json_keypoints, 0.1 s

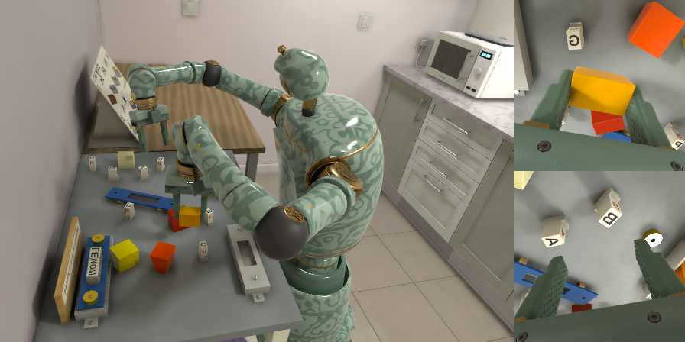R 571 -154 103, -18 24 -95, -82 -57 1, 66. L 470 224 123, 1 1 -100, 99 -11 1, 49. Base. Camera 494 915 689, -21 -82 -53, -98 17 11
{"right": {"points": [593.0, -183.1, 217.3, 606.8, -129.6, 102.4, 535.7, -178.6, 103.5]}, "left": {"points": [468.6, 222.8, 242.7, 504.6, 220.4, 123.2, 436.0, 227.6, 122.3]}, "base": [0.0, 0.0, 0.000]}

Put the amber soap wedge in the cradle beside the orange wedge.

{"right": {"points": [630.5, -187.5, 218.4, 667.5, -161.8, 99.1, 584.4, -185.3, 99.5]}, "left": {"points": [451.6, 161.6, 241.2, 485.3, 159.9, 121.5, 420.4, 163.8, 120.9]}, "base": [0.0, -0.1, 0.000]}
